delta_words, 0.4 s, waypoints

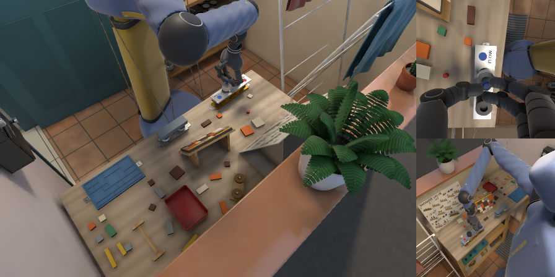R 100 879 906, -6 100 3, -67 -7 74, 3, tips 0 -16 158, 15 15 160, -15 5 158. Base. Camera 1009, 0 84 55, 100 -1 0

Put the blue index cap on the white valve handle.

R right 1 down 5 tipaway 0 close 3t500502500i500495498m500501501 B500500500
